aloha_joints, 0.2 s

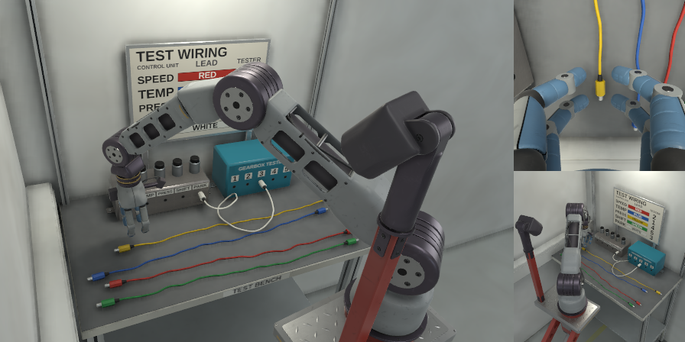R joints -32 53 78 -3 50 -139, 772 346 85, 0 -5 -100, -99 10 0, 27, tips 18 -22 147, 18 22 146, -18 22 147, -18 -22 147. Torso joints 535. Base. Camera -124 626 905, 67 -49 -56, -53 -84 10
[-0.566, 0.931, 1.369, -0.059, 0.874, -2.434, 0.22, 0.018, -0.022, 0.147, 0.018, 0.022, 0.146, -0.018, 0.022, 0.147, -0.018, -0.022, 0.147, 0.535, 0.000, 0.000, 0.000]

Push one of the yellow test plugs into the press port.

[-0.577, 0.938, 1.352, -0.055, 0.879, -2.425, 0.22, 0.018, -0.022, 0.147, 0.018, 0.022, 0.147, -0.018, 0.022, 0.147, -0.018, -0.022, 0.147, 0.535, 0.000, 0.000, 0.000]
